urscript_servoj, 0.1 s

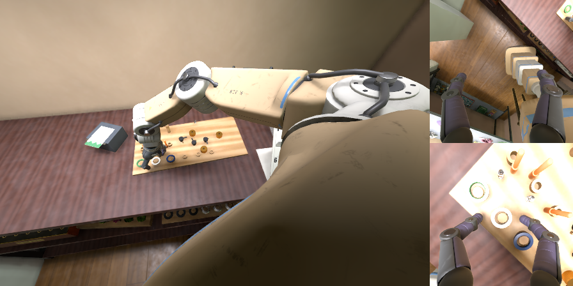R joints 77 4 -125 51 -43 0 -133, 514 -158 830, 25 4 -97, 16 -99 0, 68, tips 0 -43 146, 0 42 146. L joints 154 29 -132 97 -84 52 -131, 355 313 1280, 0 0 -100, 0 -100 0, 126, tips 0 75 146, 0 -74 147. Torso joints 607. Base. Head -48 53. Camera 67 -54 1468, 40 -45 -80, -74 -67 0
servoj([1.3479, 0.0633, -2.1823, 0.8968, -0.7488, -0.0077, -2.3157]) # right
rq_move(118) # right
set_thumb([0.000, -0.043, 0.146]) # right
set_index([0.000, 0.042, 0.146]) # right
servoj([2.6959, 0.5058, -2.3092, 1.6893, -1.4650, 0.9022, -2.2803]) # left
rq_move(0) # left
set_thumb([0.000, 0.075, 0.146]) # left
set_index([0.000, -0.074, 0.147]) # left
set_torso([0.607])
set_base([0.000, 0.000, 0.0000])
set_head([-0.8394, 0.9305])

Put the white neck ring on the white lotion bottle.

servoj([1.3332, 0.0556, -2.1882, 0.8765, -0.7368, -0.0061, -2.3213]) # right
rq_move(117) # right
set_base([0.000, 0.000, -0.0001])
